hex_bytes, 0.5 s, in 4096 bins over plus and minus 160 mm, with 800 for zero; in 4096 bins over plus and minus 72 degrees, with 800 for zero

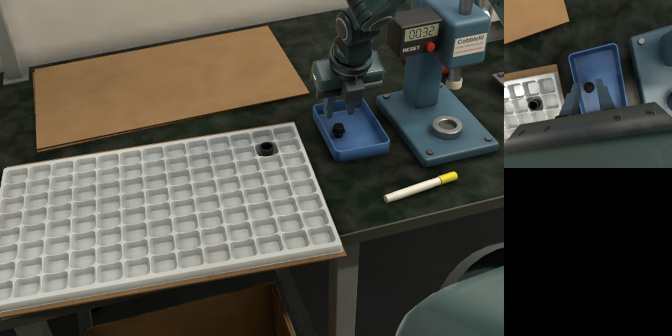R 111 683 975, -8 94 34, 98 0 22, 30. Camera 1525, -4 64 77, 100 6 0

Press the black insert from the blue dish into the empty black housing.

78B7F890B800800800BAA
